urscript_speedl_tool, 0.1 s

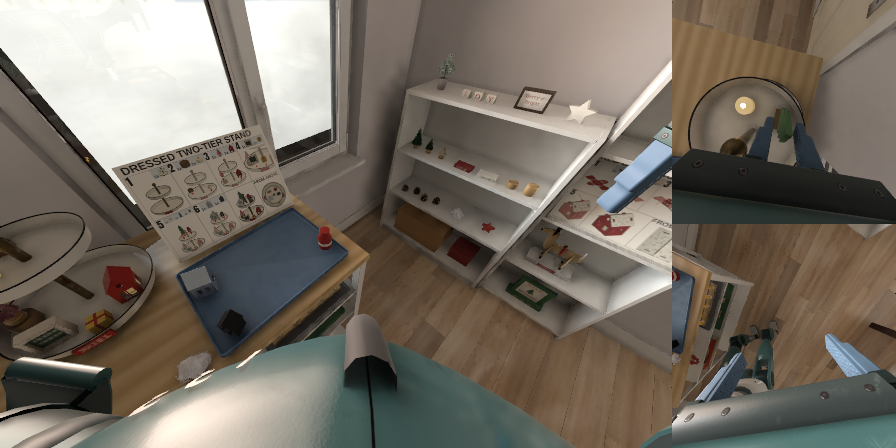R 362 155 181, 0 100 0, 99 0 -11, 110. L -714 272 290, -26 94 -23, -68 -1 73, 28. Base. Head 6 46. Camera 579, 0 72 70, 100 0 0

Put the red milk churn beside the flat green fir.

speedl(in_tool([0.000, 0.000, 0.000, 0.00, 0.00, 0.00]), a=5) # right
rq_move(0) # right
speedl(in_tool([0.004, 0.004, -0.126, 0.00, 0.00, 0.00]), a=5) # left
rq_move(189) # left
set_base([0.000, 0.000, 0.00])
set_head([0.00, 0.00])
